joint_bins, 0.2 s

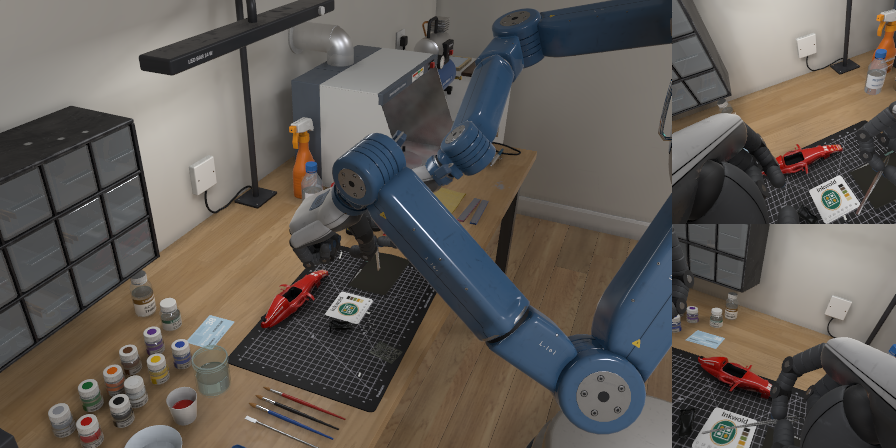R joints 77 9 -106 102 -155 70 -60, 662 223 879, 9 35 -93, 100 -4 8, 0, tips 24 55 154, 36 72 155, 9 64 89, -14 61 79, -31 59 72. L joints 15 30 12 114 48 -99 17, 650 392 959, -13 -34 -93, -99 0 14, 12, tips 24 -43 155, 25 -91 157, 9 -62 105, -14 -58 94, -30 -55 85. Torso joints 426. Camera 238 1201 1568, 40 -76 -51, -89 -46 -1

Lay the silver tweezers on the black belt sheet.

127 142 126 132 130 114 123 0 128 129 128 128 127 128 128 128 128 128 128 128 128 128 128 128 136 139 123 138 125 121 23 128 128 128 128 128 128 128 128 128 128 128 128 128 128 128 128
